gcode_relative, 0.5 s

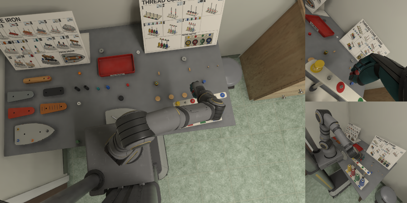R 251 -330 220, 2 0 -100, 100 0 2, 8, tips 13 30 104, 18 51 105, 4 51 106. Base. Camera 64 -116 1095, 19 -3 -98, -15 -99 0

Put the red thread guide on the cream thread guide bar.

G91 G1 X-15.2 Y3.4 Z-2.9 A-0.3 B-0.1 C-3.8 S0.0
